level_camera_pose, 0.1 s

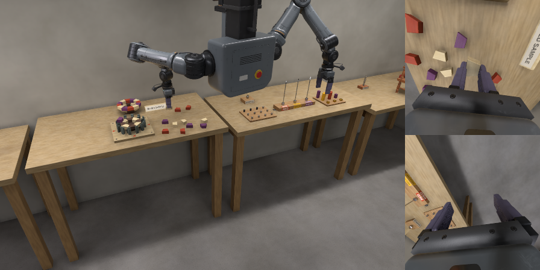R 733 674 1656, 0 100 0, 20 0 -98, 94. L -242 811 1749, 0 100 0, -26 0 97, 29. Base. Camera 1782, -1 51 86, 100 2 0
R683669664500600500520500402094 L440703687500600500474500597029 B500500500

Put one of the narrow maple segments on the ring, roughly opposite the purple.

L431699678500600500464500593021
